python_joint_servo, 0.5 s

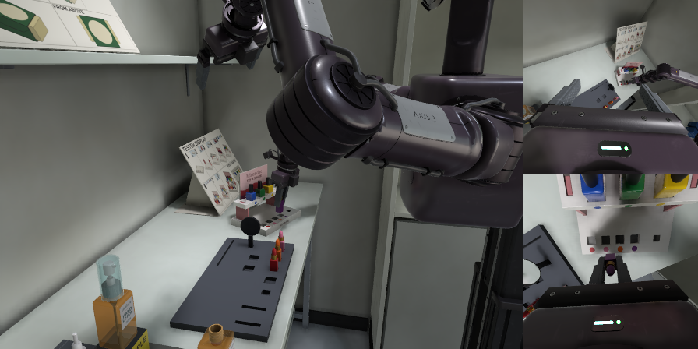R joints 106 69 -122 106 -65 -8 -33, 475 -366 102, 19 -5 -98, -37 -93 -2, 19. L joints 104 45 -50 102 -83 14 -55, 510 67 544, 43 -65 -62, -63 -71 31, 110. Torso joints 766. Base. Camera 265 804 559, 22 -93 -29, -97 -23 0
right.servo_j([1.843, 1.205, -2.122, 1.851, -1.136, -0.143, -0.573])
right.gripper.move(0.019)
left.servo_j([1.808, 0.781, -0.881, 1.773, -1.453, 0.248, -0.961])
left.gripper.move(0.110)
torso.move(0.766)
base.move(0.000, 0.000, 0.000)

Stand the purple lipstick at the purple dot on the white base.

right.servo_j([1.790, 1.226, -2.162, 1.662, -1.072, -0.101, -0.717])
right.gripper.move(0.013)
left.servo_j([1.811, 0.780, -0.880, 1.770, -1.456, 0.250, -0.962])
torso.move(0.765)
